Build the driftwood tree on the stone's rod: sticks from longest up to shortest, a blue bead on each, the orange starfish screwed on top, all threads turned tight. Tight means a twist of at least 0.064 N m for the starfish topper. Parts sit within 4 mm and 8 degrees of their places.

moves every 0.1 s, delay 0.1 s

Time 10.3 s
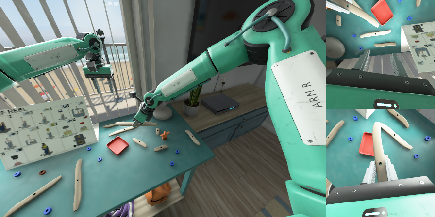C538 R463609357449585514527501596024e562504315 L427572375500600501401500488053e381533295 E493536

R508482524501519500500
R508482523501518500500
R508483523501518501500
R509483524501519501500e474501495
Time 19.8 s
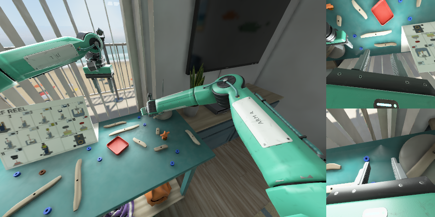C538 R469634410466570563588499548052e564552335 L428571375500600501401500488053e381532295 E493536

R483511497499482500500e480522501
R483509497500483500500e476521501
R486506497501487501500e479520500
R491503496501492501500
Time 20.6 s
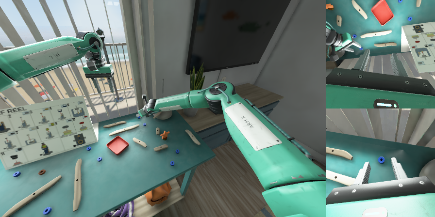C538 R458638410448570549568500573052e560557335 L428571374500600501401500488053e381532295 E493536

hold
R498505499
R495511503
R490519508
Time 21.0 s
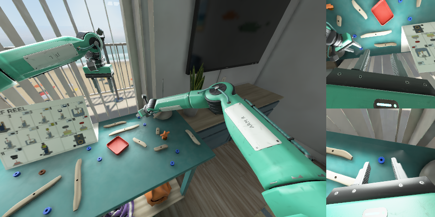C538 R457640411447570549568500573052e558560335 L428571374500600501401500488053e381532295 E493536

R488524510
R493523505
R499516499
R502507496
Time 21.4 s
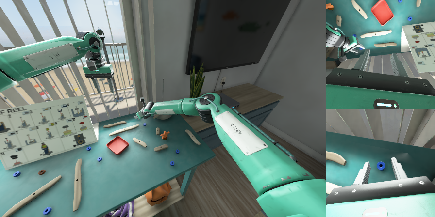C538 R453648415447570548568501573052e552569334 L428571374500600501401500488053e381532295 E493536

hold
hold
R501499496501501500460
R501499496501501500460
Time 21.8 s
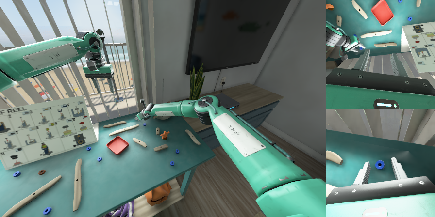C538 R453651416447570549568501573052e551571334 L428571374500600501401500488053e381532295 E493536

R502498496501500500460
R502498496
hold
hold
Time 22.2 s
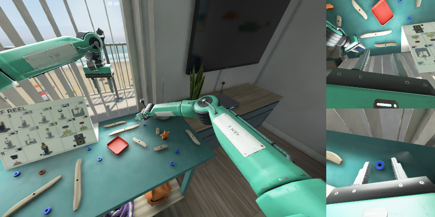C538 R453651416447570549568500573052e551571334 L428571374500600501401500488053e381532295 E493536

R502499495500500500465
hold
hold
hold
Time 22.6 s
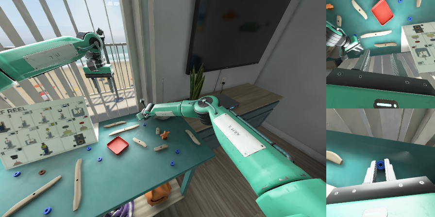C538 R453651416447570549568501573020e551571334 L428571374500600501401500488053e381532295 E493536

R501493496 L499505494498499500500
R501485496 L497511488496498500500
R501471496501501500500 L492520479494497499500
R502460495501502500500 L489527471491496498500e483518493
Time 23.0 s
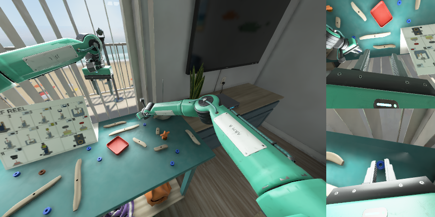C538 R453648416447570549568501573019e552570334 L427573372500600498401500487053e380533294 E493536

R503451497501503500500 L486533465489494498500
R505448498500503500500e493478498 L485536462488494498500
R511448499500504500500e496478498 L484538461487494497500
R515449499501504500500 L485537461487493496500
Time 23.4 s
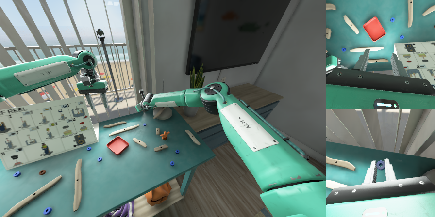C538 R454629416449570551571501570019e555555335 L420588358503598483402500479053e370540289 E493536

R519450500501504500500 L485537461487493497500
R522450501500504500500 L485538461487494497500
R523451501500504500500 L485537462487494496500e484524484
R523452501500504500500 L485537462488494495500e485522483
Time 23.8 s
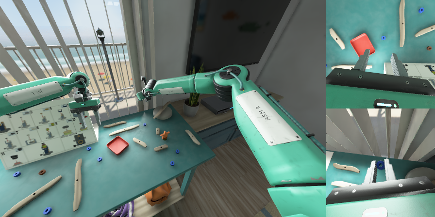C538 R461607417453569554575500566019e563540332 L413604342511593465405500470053e361550280 E493536

R526452502500504500500 L484537462488494495500
R528456502500504500500 L485536462488494495500
R533459503500504500500 L485536462488493495500
R538462503500505500500 L485536463488493495500
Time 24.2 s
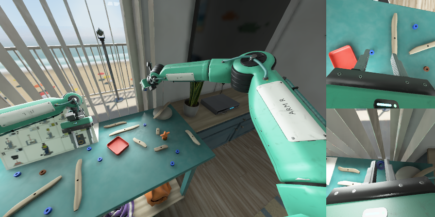C538 R471587418456569557579500561019e573530329 L406621326522584450408500461053e353559270 E493536

R544467503500505500500 L486534465489494495500
R547474504500505500500e512496496 L488530469490495495500
R547484504500504500500 L492521478493497497500
R543490503500503499500 L496514486496498498500e501507502
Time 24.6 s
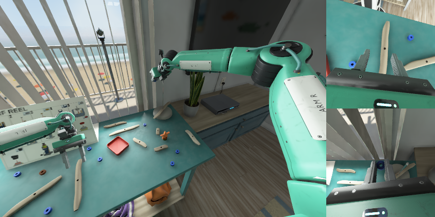C538 R489572420460569560583501555019e586523324 L399635311533572439412500453053e348567261 E493536

R532496503500503500500 L499506493
R520499501
R510501500
hold
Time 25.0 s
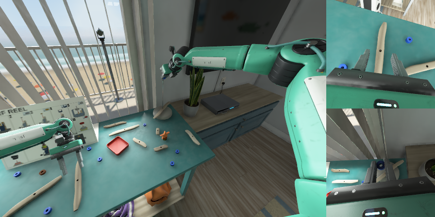C538 R502569421462569561585501552019e595522321 L397639308535570438413500451053e347567259 E493536

hold
R501500498
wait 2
R502500498
hold
R502500498
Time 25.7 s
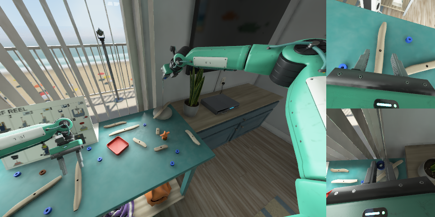C538 R503569421462569561585500552019e596523321 L397639308535570438413500451053e347567259 E493536

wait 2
R499502506
R496503513
R495505513 L501501499
R497505509
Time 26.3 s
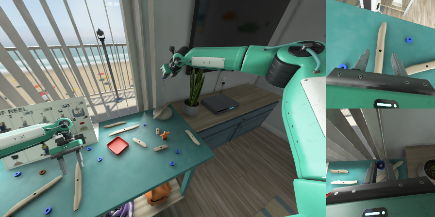C538 R502570425462570561585501552019e593524323 L397639308535570438413500451053e347567259 E493536

R500505504
R501505501
R501506500
R501507499
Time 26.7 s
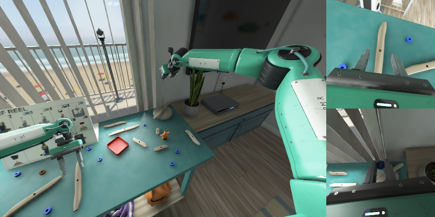C538 R501572428462569561585501552019e591526324 L397639308535570438413500451053e347567259 E493536

R502507498
R502506498
hold
hold
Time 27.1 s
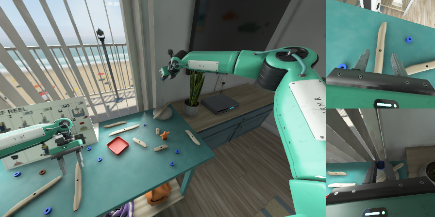C538 R500575428462569561585501552019e590527325 L397639308535570438413500451053e347567259 E493536

hold
R502507498 L504504495
R502516498 L506510490
R502530499 L508518484
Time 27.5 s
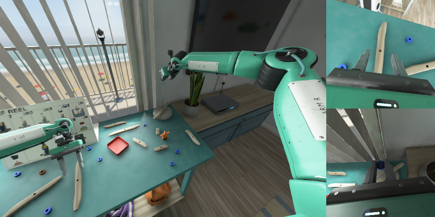C538 R500576428462569561585501552019e591528325 L398639307535570438413500451053e347568259 E493536

R502542499e479521513 L510524482
R501550498e479524513 L508523487
R501553498 L504517495
R502556498 L502509499
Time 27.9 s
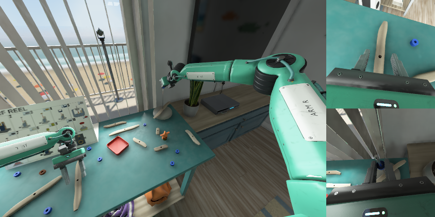C538 R500592428462569561585501552019e590533327 L401648301535570437413500451053e347571257 E493536

R502555498 L501503499500500500460
R502556497 L501500499500500500460
R502555497 L501500499500500500460
R502549497e482544511
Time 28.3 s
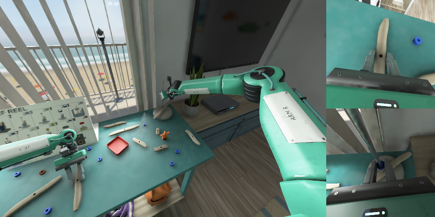C538 R501616428462569561585501552019e587543331 L401650301535569437413500451024e347571258 E493536

R501540497500500499500e483542509
R503527497e483529506
R501516496e482519505
R501507496e484514504
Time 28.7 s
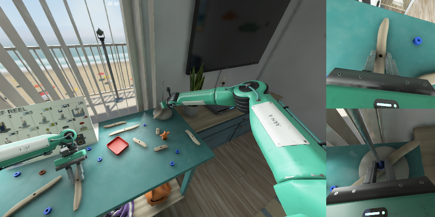C538 R501634428463570561585500552019e585556333 L401650301535569437413500451024e347571257 E493536

R502502497e483509504
hold
hold
hold
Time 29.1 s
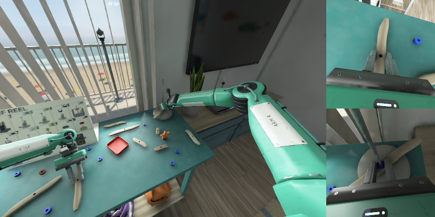C538 R501635428462570561585500552019e585556333 L401650301535569437413500451024e347571258 E493536

hold
R502501497500500500533 L501493499500499500500
L502485500500498500500
R503497494 L509474506500495501500e502494506
R506492490 L517467514500491501500e503492509
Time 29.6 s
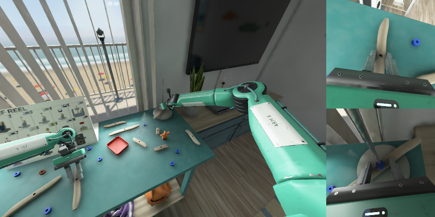C538 R501635428462570561585500552052e586555333 L401646302537569438414500449024e347569256 E493536

R512485484 L526467523500486500500e505494514
R517482478 L533470530500483500500e507497518
R527482476 L535473534500482500500e509496523
R536486474 L536475535500481500500
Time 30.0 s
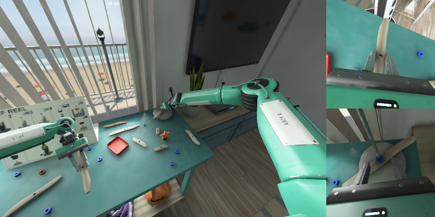C538 R505630422462570561585500552052e592551331 L411634311547570446425500434024e348567259 E493536

R542491474500500500500e527494489 L536476535500480500500
R543492474 L536475535501480500500
R543493474e532506485 L536475535501481500500
R543494476 L536476535501481500500
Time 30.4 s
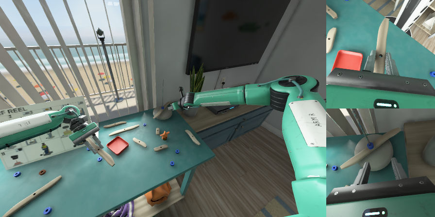C538 R521624412463569562585500552052e611546322 L426623327560570461447499416024e351563266 E493536

R540495478 L536476536501480500500
R533495481 L535477536500480500500
R524497486 L534476536500480500500e514493522
R515499491 L534475537501480500500e515490522
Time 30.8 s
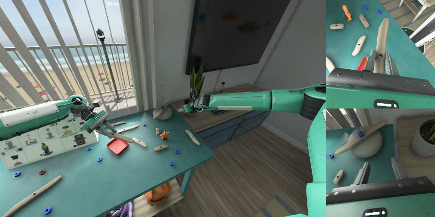C538 R537621403462569561585500552052e628548311 L441612342569570480473499404024e355560274 E493536

R507501495 L534476536501481500500e517489523
L534476536501481500500e519488524
L534476536501480501500
L534476536501480501500
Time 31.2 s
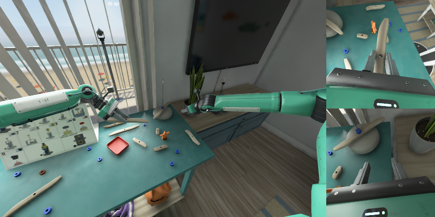C538 R541621401462570561585500552052e631548308 L455601358572569500501499400024e362552283 E493536

L534475537501480500500
L533476537501480500500
L532477535501481501500e531477522
L532476535501481501500e535474521
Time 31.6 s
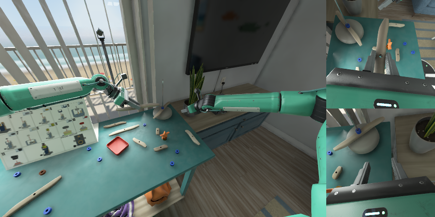C538 R541621401463570561585500552052e631548308 L469590374569569521530499405024e372542292 E493536

L531476536501480501500e538474520
L532476536501480501500e543474520
L531477536501480501500
L531478536501480501500
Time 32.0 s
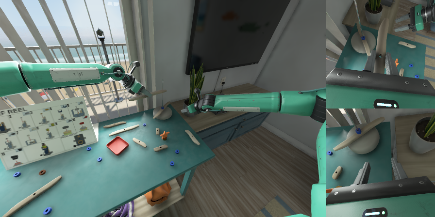C538 R540620401463570561585500552052e631548308 L483580390560570539556499417024e390525299 E493536

L531478536501480501500
L530479535501481501500
L527483533501482501500
L523487530501484501500
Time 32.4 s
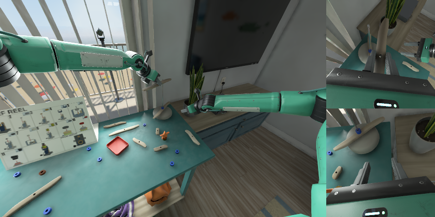C538 R540621401463570561585500552052e630548308 L497569408544570556579499439024e420512304 E493536

L516492522501488501500
L510497513501492500500
L504500506
hold
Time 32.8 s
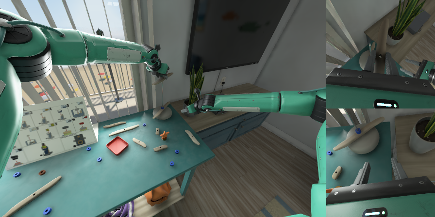C538 R540621400462570561585500552052e630548308 L503566416535570562587499452024e431511305 E493536

L500500498501500501500
hold
hold
hold
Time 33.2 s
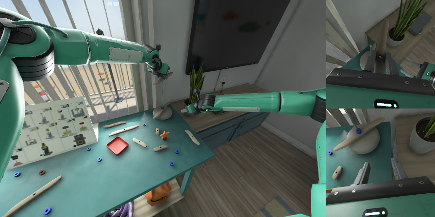C538 R540620401462570561585500552052e630548308 L503566417534570563588500452024e432511305 E493536

hold
R501501499
R502501499 L502500498
R502501499
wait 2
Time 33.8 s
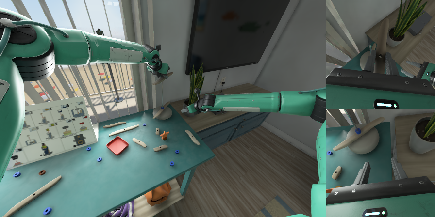C538 R540621401463570561585500552052e630548308 L503566417534570563588500452024e432511305 E493536

L499501512
L497502525
L496507525
R501502499 L497509518
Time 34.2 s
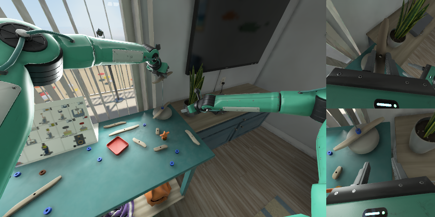C538 R540620401463570561585500552052e630548308 L502566423534570563588500452024e434516309 E493536

L499507509
L501507503
L502507499
L502508498
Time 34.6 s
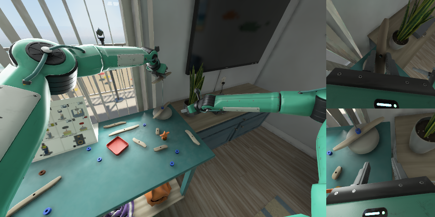C538 R540621401462570561585500552052e630548308 L501570429534570563588500452024e436523312 E493536

L501508498
R501501499 L501508498
L502505497
hold
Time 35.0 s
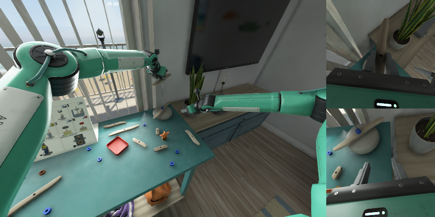C538 R540621401463570561585500552052e630548308 L500574429534570563588500452024e435524313 E493536

hold
L502505497
L502514498
L502527498
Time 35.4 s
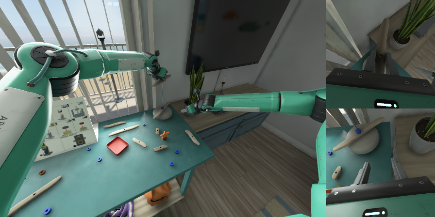C538 R540621401462570561585500552052e630548308 L501577429534570563588500452024e435525313 E493536

L502538497e500528511
L502546497e500531511
L502550497
L502552497e496545514
